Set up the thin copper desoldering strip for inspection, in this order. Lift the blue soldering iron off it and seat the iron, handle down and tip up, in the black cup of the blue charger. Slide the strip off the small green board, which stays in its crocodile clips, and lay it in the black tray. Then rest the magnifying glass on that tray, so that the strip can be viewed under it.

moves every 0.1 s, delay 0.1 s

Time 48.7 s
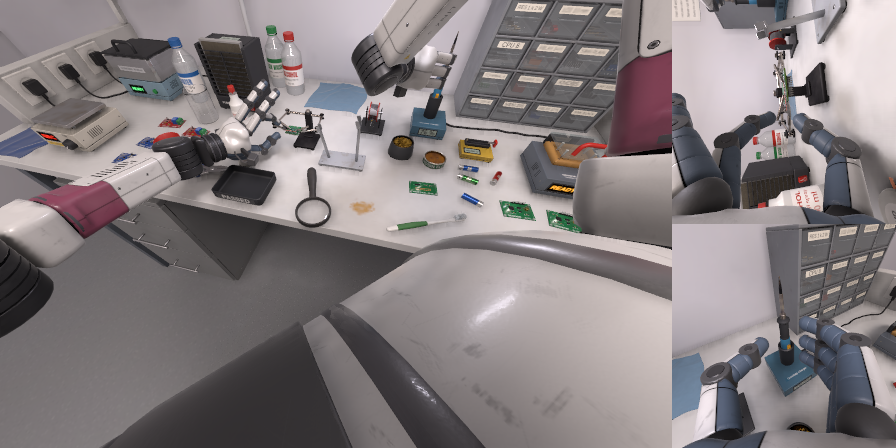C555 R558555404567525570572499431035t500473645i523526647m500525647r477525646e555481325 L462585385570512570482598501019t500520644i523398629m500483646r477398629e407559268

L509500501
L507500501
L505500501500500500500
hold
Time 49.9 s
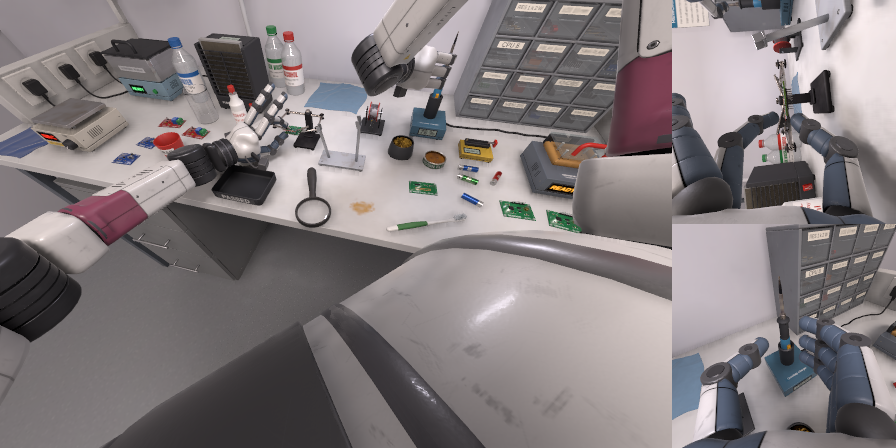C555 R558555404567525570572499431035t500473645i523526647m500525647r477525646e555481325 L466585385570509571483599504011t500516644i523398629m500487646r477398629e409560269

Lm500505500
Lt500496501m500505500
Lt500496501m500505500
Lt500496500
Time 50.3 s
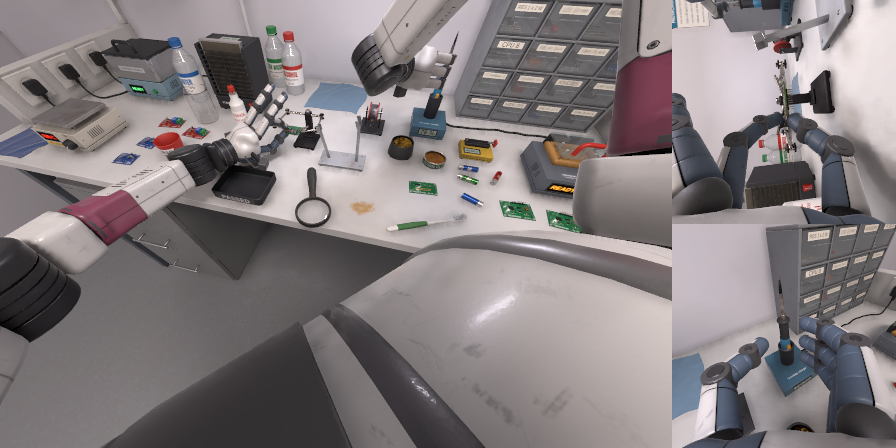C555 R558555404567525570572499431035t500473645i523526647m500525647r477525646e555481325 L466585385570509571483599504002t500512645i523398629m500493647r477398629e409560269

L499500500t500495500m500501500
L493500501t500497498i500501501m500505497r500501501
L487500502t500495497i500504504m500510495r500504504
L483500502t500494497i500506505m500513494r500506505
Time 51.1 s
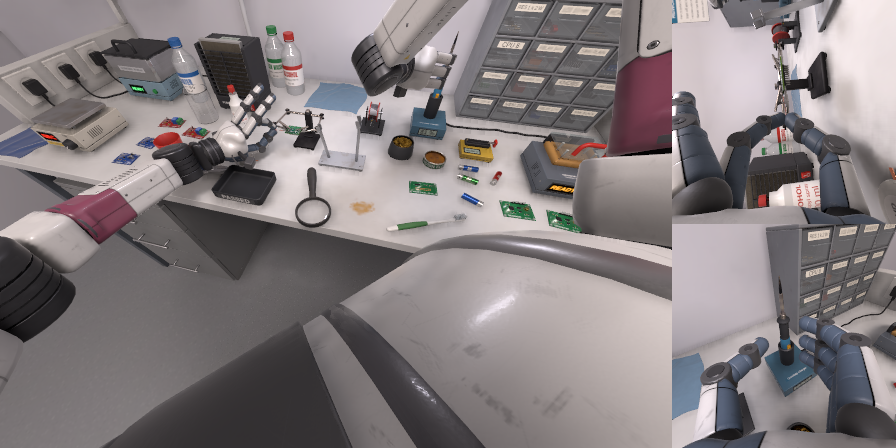C555 R558555404567525570572499431035t500473645i523526647m500525647r477525646e555481325 L456585386570510571482598503000t500509644i523404635m500495647r477404635e407558268

L490495478494502515500i500501500r500501500
L492496471493503518500m500505497
L492499469492503519500t500496498i500499499m500507497r500499499
L492501468491503518500t500495498i500499499m500508497r500499499
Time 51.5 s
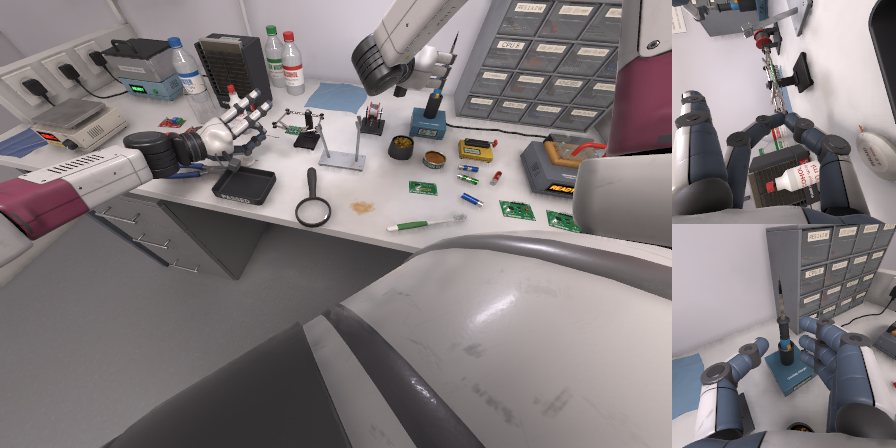C555 R558555404567525570572499431035t500473645i523526647m500525647r477525646e555481325 L452584376567532567461592496000t500509644i523410639m500495646r477410639e395540262

L492503468491504518500t500494497i500499499m500509496r500499499
L492505469491505518500i500499500m500510495r500499500
L493506473492505517500t500493497i500499499m500511495r500499499
L495505480493505514500
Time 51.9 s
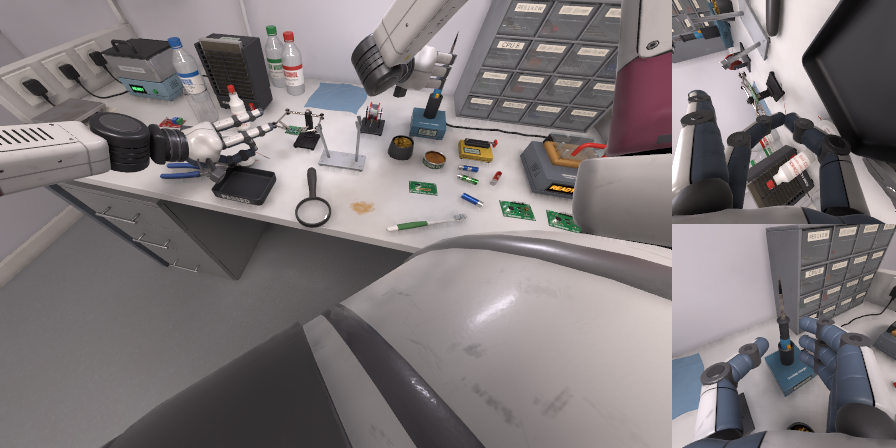C555 R558555404568525570572499430035t500473645i523526647m500525647r477525646e555481325 L448587362559556558438577488000t500509644i523412641m500495646r477412641e394519259

L497504487494504510500i500501500r500501500
L498503493497502506500i500504502r500504502
Lt500495498i500505503m500507497r500505503
Lt500498499m500504498
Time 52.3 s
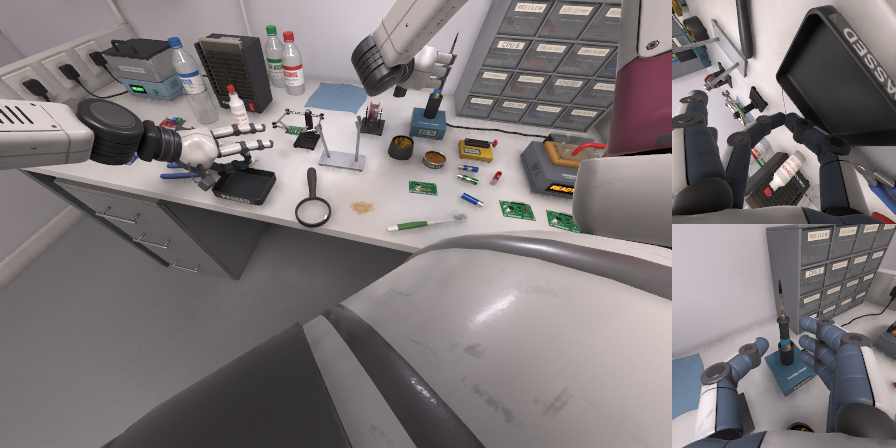C555 R558555404567525570572499431035t500473645i523526647m500525647r477525646e555481325 L446589357553566552428568487000t500509644i523414641m500495646r477414641e396513259

Li500501500r500501500
Li500498499r500498499
Li500497498r500497498
hold
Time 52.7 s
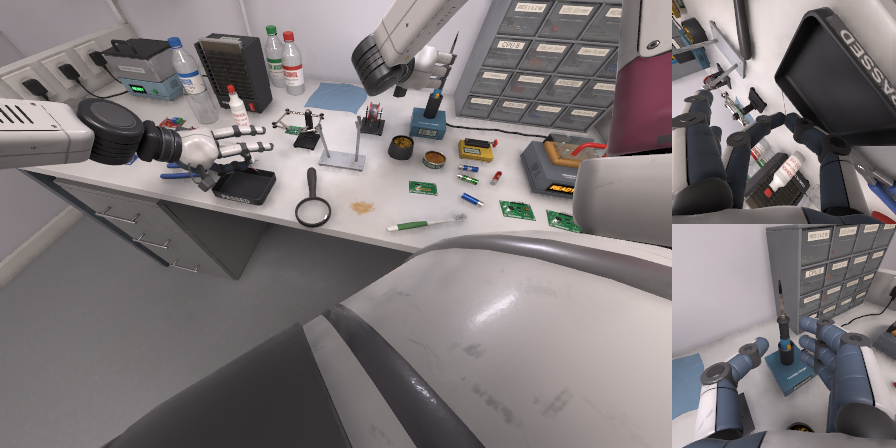C555 R558555404567525570572499431035t500473645i523526647m500525647r477525646e555481325 L446588357553567552428568487000t500509644i523415642m500495646r477415642e397513259

hold
L501507499t500497499i500498499r500498499
L501513498
L500516498
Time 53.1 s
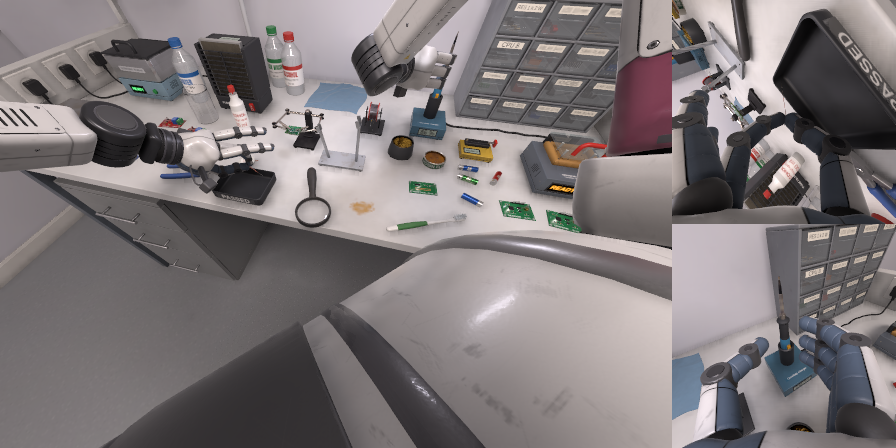C555 R558555404567525570572499431035t500473645i523526647m500525647r477525646e555481325 L447591357553567552428568487000t500510644i523412640m500495646r477412640e396514259

L500516499500499500500
L500513500
L500510500
L500506500
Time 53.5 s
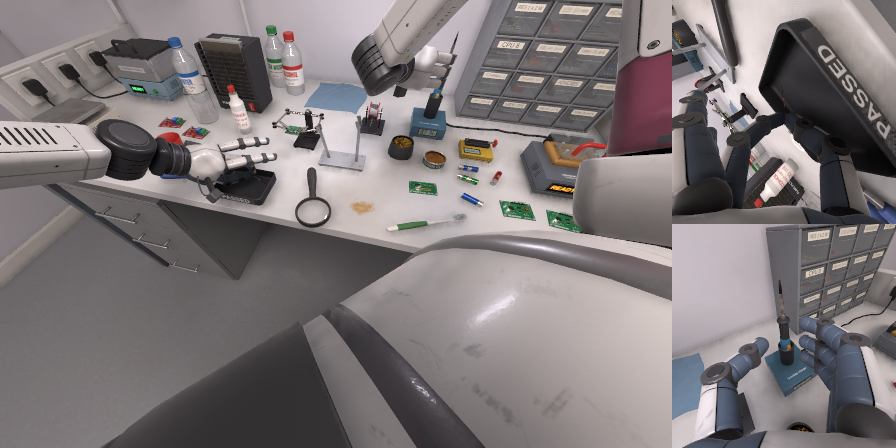C555 R558555404567525570572499431035t500473645i523526647m500525647r477525646e555481325 L447597357553567552428568486000t500510644i523412640m500495646r477412640e396518260

hold
hold
Lt500498499m500503499
Lt500499500m500501500
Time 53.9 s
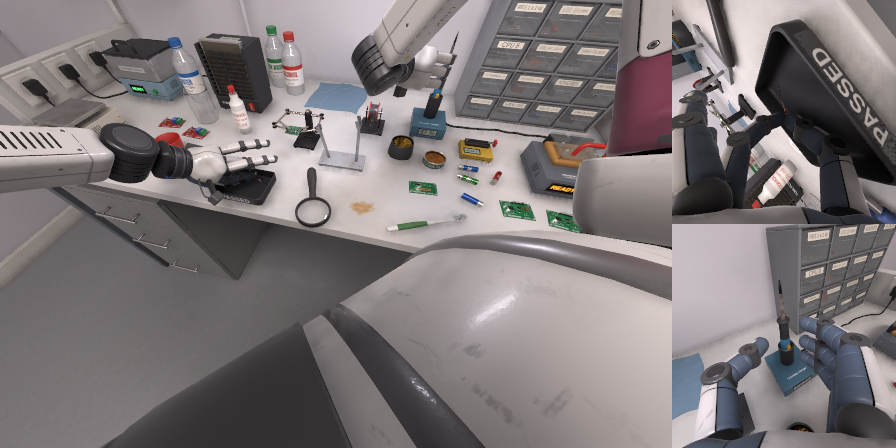C555 R558555404567525570572499431035t500473645i523526647m500525647r477525646e555481325 L447597356553567553428568486000t500510644i523412640m500495646r477412640e396519260

Lt500501500m500499500
Lt500502500m500498500
Lt500504500m500497500
Lt500505500m500496500
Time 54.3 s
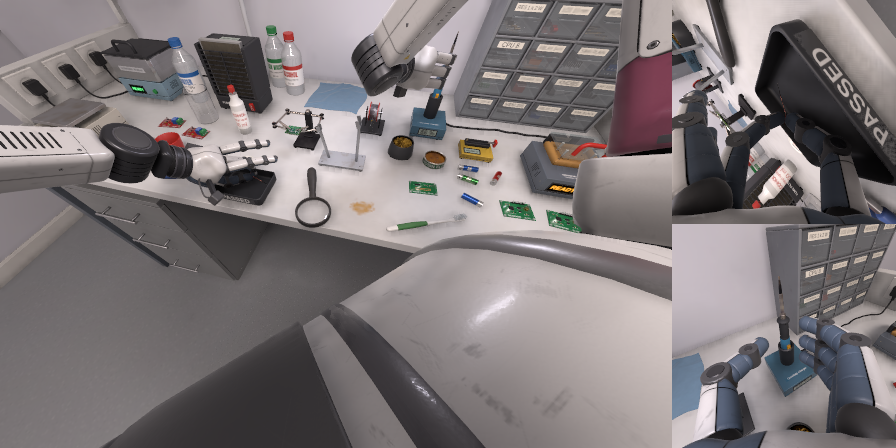C555 R558555404567525570572499431035t500473645i523526647m500525647r477525646e555481325 L447597356553567553428568486001t500511644i523412640m500493647r477412640e396519260

Li500493495m500494500r500493495
Li500490492r500490492
Li500489492m500496500r500489492
Li500491493r500491493
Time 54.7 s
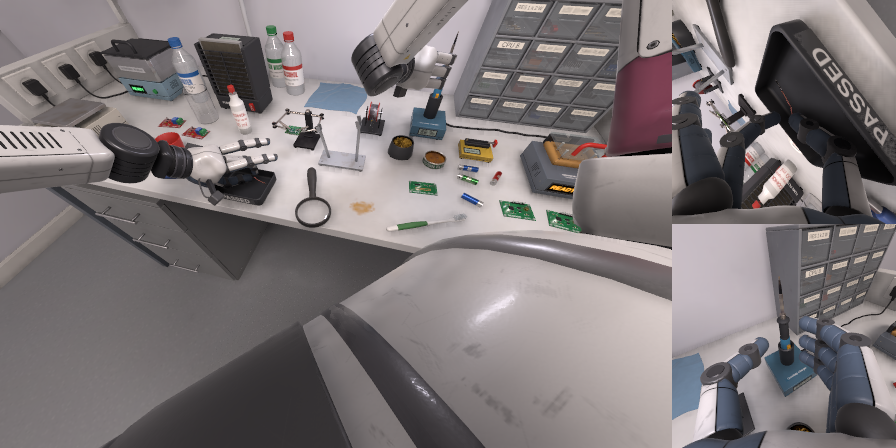C555 R558555404567525570572499431035t500473645i523526647m500525647r477525646e555481325 L447597356553567553428568486010t500515645i523403634m500487647r477403634e396518260

L500499500
L498493500
L497485500
L496473501i500499499r500499499
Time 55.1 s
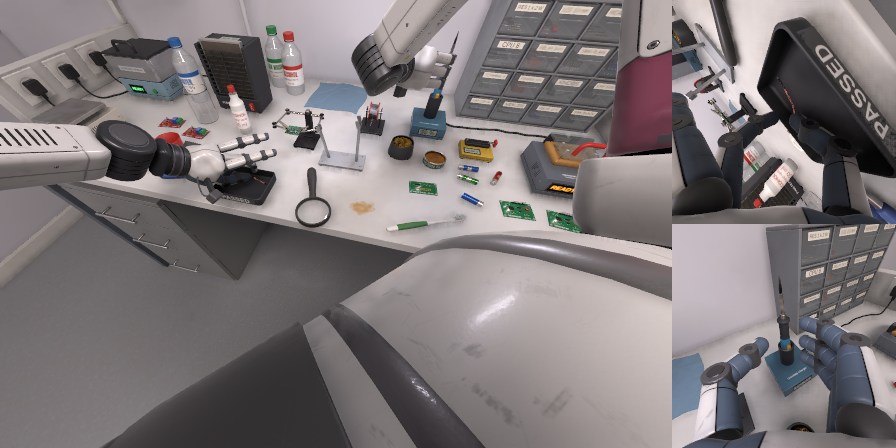C555 R558555404567525570572499431035t500473645i523526647m500525647r477525646e555481325 L446594357553567553428568486011t500515645i523398630m500486647r477398630e396516259

L497467501
L497470501
L498479500
L499489501
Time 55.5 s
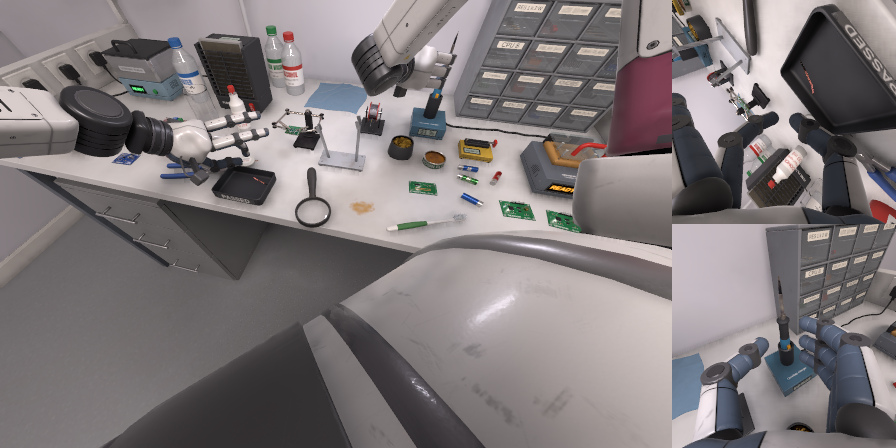C555 R558555404567525570572499431035t500473645i523526647m500525647r477525646e555481325 L445582357553567553428568486012t500515645i523398629m500486647r477398629e396508257

hold
L500499500
hold
hold
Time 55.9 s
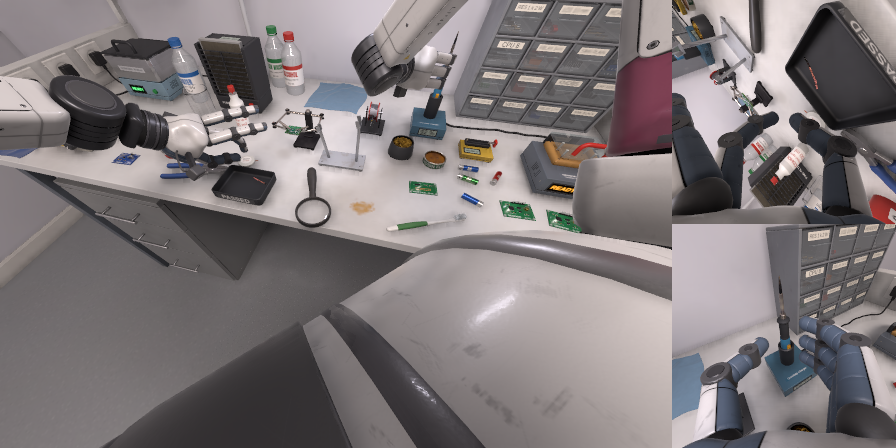C555 R558555404567525570572499431035t500473645i523526647m500525647r477525646e555481325 L445581357553567553428568486012t500515645i523398629m500486647r477398629e396508257

hold
R496500497501502505500t500497500i500503499m500504500r500504500 L493500496e498497496
R492499493502504511500 L484499490
R486497487504505518500t500497500 L475497484
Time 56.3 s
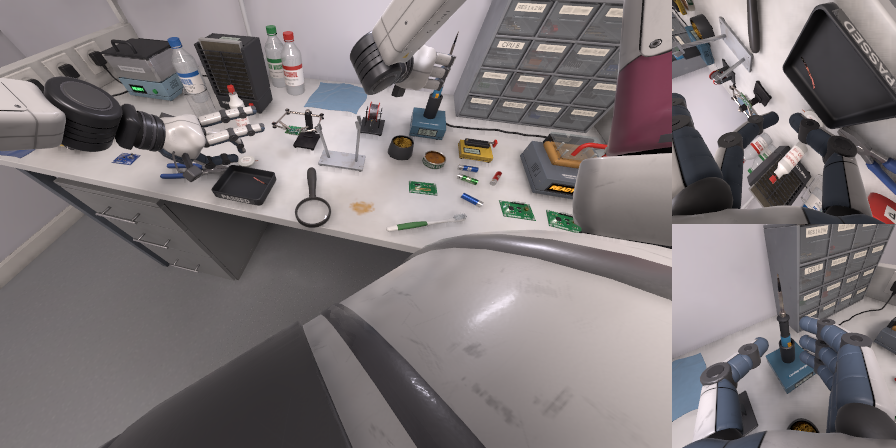C555 R556555403567529568570506429039t500471645i523527646m500528647r477528646e556481325 L441581355553567553428568486012t500515645i523398629m500486647r477398629e395507255

R481498483506507524500 L469499479
R477498481506510527500 L464498477
R475497480505512527500 L462498476
R474496479505513527500 L461497476
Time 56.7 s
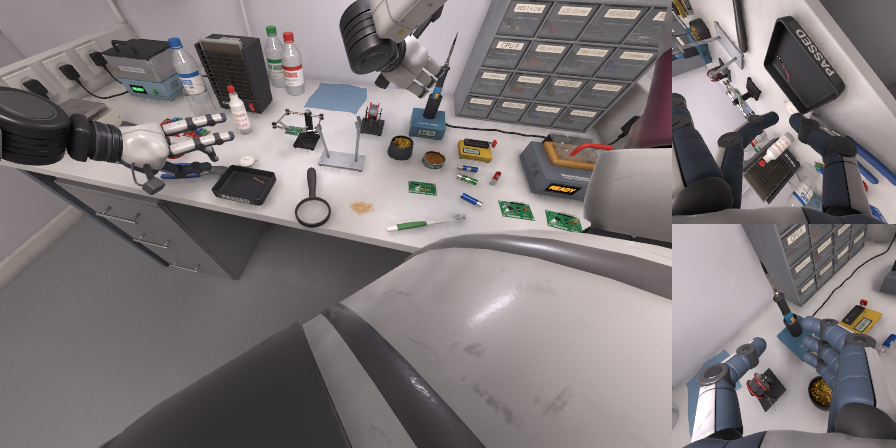C555 R547555395562548562551536422042t500470645i523529646m500529647r477529646e562478322 L427580346553566553428568486012t500515645i523398629m500486647r477398629e385507244

R473497479505514526500 L462497476
R472497480504515526500 L462497476499500500500
R470498480503516525500 L462498475
R470500480502518524500 L462498475
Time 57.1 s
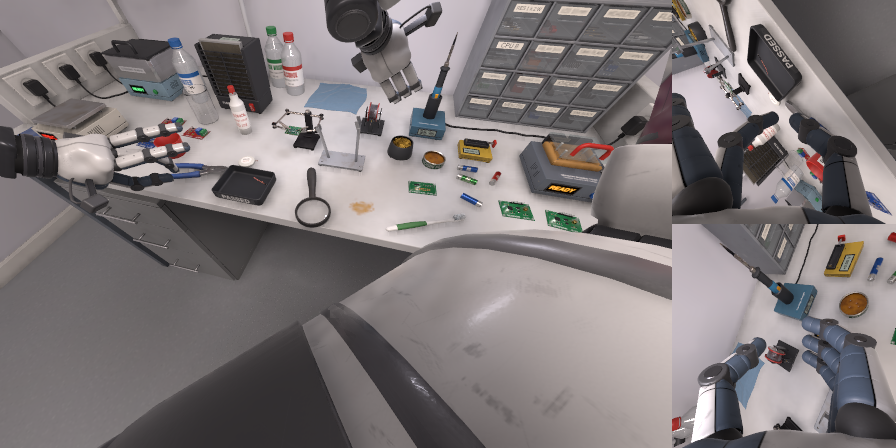C555 R534554386552566553515555418042t500470645i523529646m500529647r477529646e565477321 L410579335553567553428568486012t500515645i523398629m500486647r477398629e378508231

R469501480502519524500 L462497476
R469503480501519523500 L464497478
R469506480500520522500 L467498479
R468509481499521521500 L475499484
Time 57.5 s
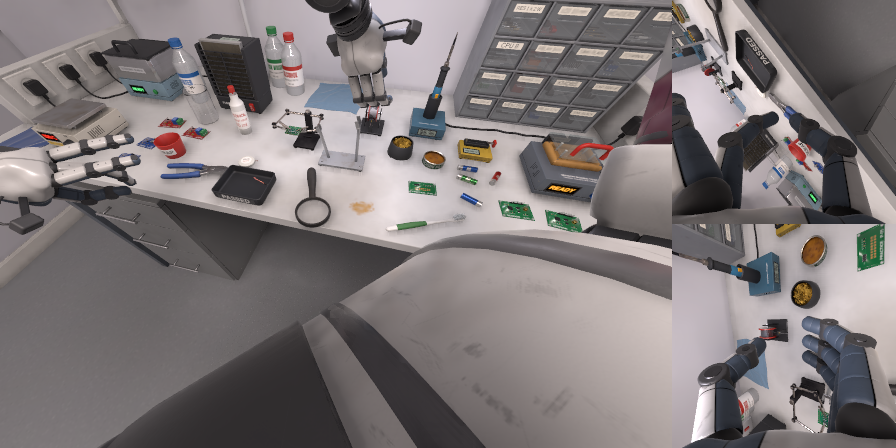C555 R521556376541582541472554421042t500470645i523529646m500529647r477529646e563477321 L395578325553567553428568486012t500515645i523398629m500486647r477398629e373510221

R468511482499522520500 L484499490
R468514483498523520500 L492499496
R469518484497524519500
R470522485496524518500 L500500500
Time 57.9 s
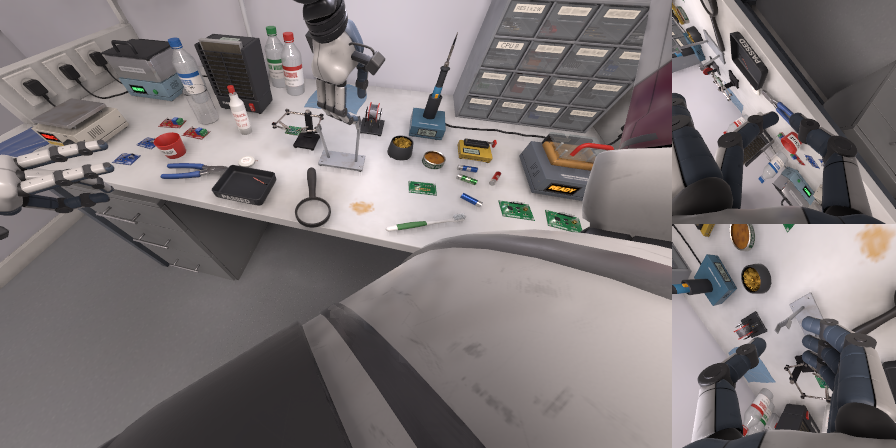C555 R506562368527592527433538436042t500470645i523529646m500529647r477529646e559479324 L390578322553567552428568486012t500515645i523398629m500486647r477398629e372511218

R470527485495524517500
R471532486493525516500
R472536488493525515500 L500500500
R474539490492524513500
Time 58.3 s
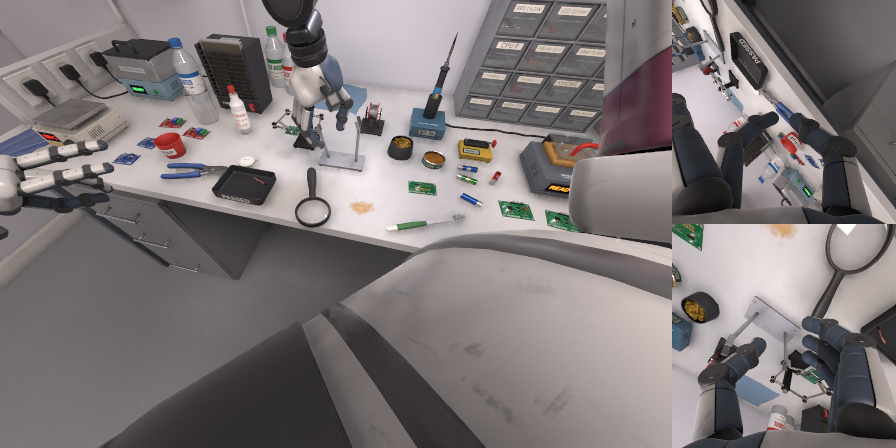C555 R493575362512599511408515465042t500470645i523529646m500529647r477529646e554485329 L390578322553567552428568486012t500515645i523398629m500486647r477398629e372511218

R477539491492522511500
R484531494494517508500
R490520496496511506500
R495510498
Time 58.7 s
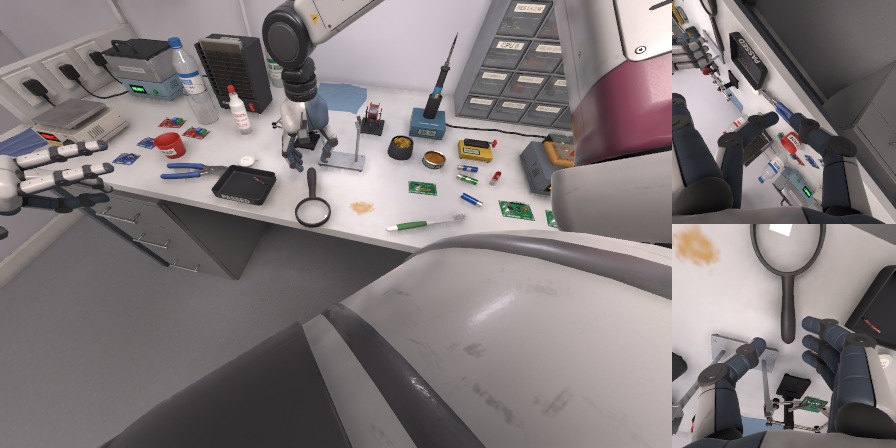C555 R486588359501600500401501489042t500470645i523529646m500529647r477529646e550492333 L390578322553567552428568486012t500515645i523398629m500486647r477398629e372511218

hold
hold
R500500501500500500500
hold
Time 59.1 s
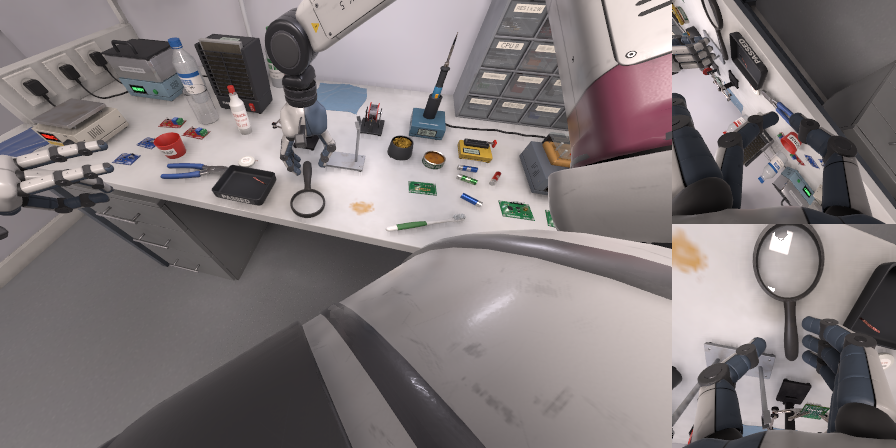C555 R485589359500600500400500490042t500470645i523529646m500529647r477529646e550493334 L390578322553567552428568486012t500515645i523398629m500486647r477398629e372511218

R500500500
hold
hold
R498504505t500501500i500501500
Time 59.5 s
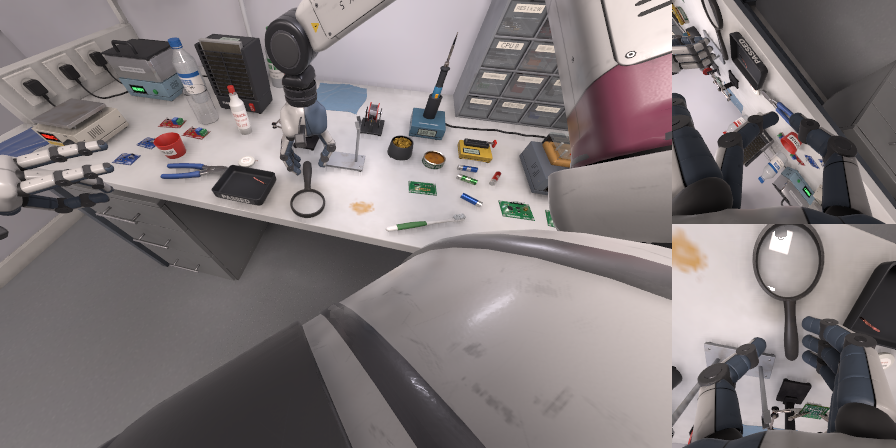C555 R485589359500600500400500490042t500470645i523529646m500529647r477529646e550493334 L390578322553567552428568486012t500515645i523398629m500486647r477398629e372511218

R495509511500501500500t500505499i500499500m500498500r500498500
R492515515t500502500i500498500
R491518515t500505499m500497500r500498500
R494518510t500499500m500499500
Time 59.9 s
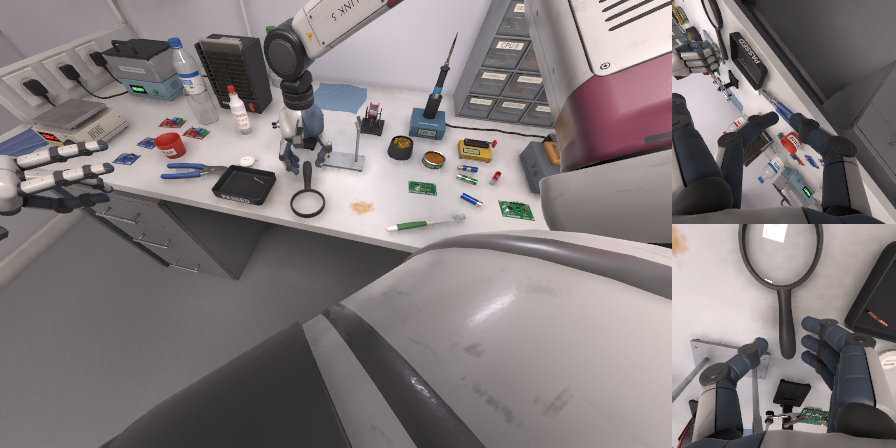C555 R482595364501600500400501491037t500472645i523527646m500527647r477528646e546498336 L390578322553567552428568486012t500515645i523398629m500486647r477398629e372511218

R498517504t500499500
R500514501
R500511500
R500506500
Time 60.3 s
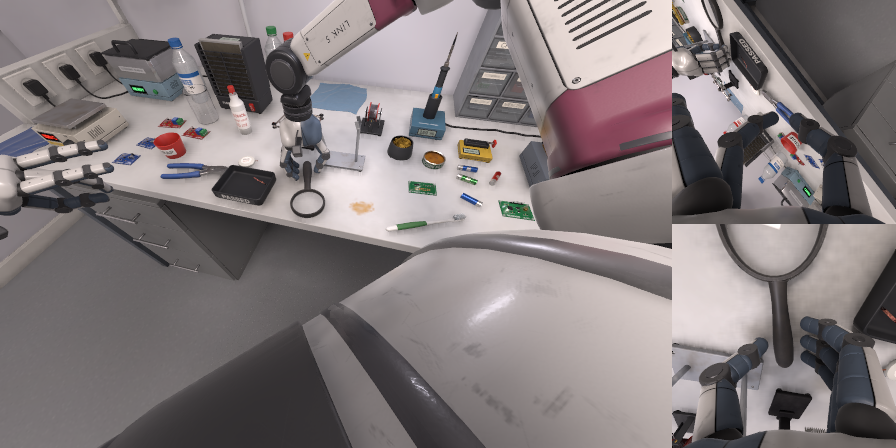C555 R481601365500600500400500491037t500472645i523527646m500527647r477527646e543502338 L390578322553567552428568486012t500515645i523398629m500486647r477398629e372511218

R501503500
R501503500
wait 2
R501502500t500504500i500496500m500496500r500496500
R501501500
Ri500496500m500495500r500496500
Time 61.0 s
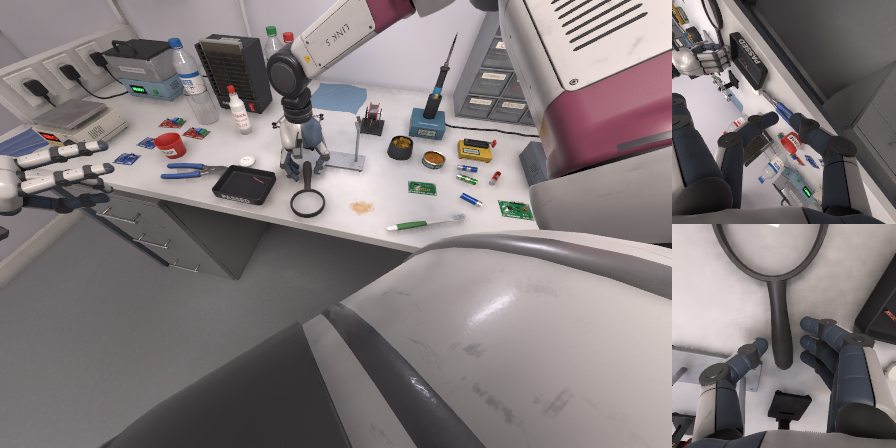C555 R481601365500600500400500491035t500473645i523525646m500526646r477526646e544502338 L390578322553567552428568486012t500515645i523398629m500486647r477398629e372511218

Rt500504500i500496500m500496500r500496500
Rt500504500i500496500m500496500r500496500
Rt500504500i500496500m500496500r500496500
Rt500504500i500496500m500496500r500496500
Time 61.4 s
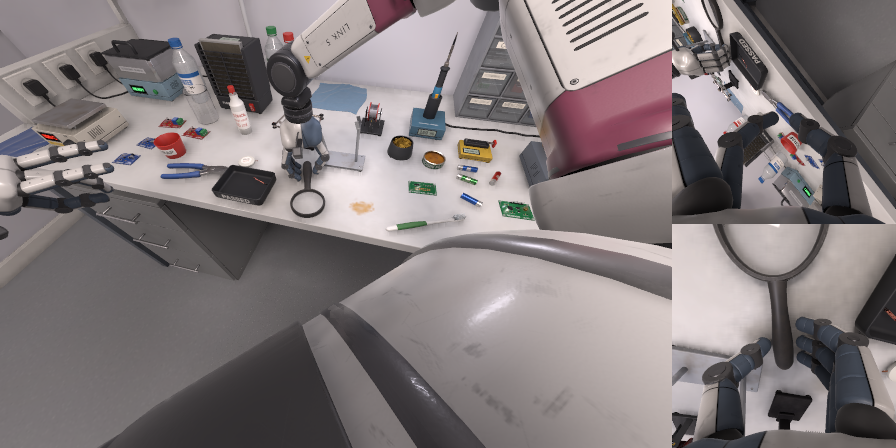C555 R482601365500600500400500491027t500476645i523521646m500521646r477521646e544502338 L390578322553567552428568486012t500515645i523398629m500486647r477398629e372511218

Rt500504500i500496500m500496500r500496500
Rt500504500i500496500m500496500r500496500
Rt500499500i500496500m500501500r500495500
Ri500496500m500501500r500501500
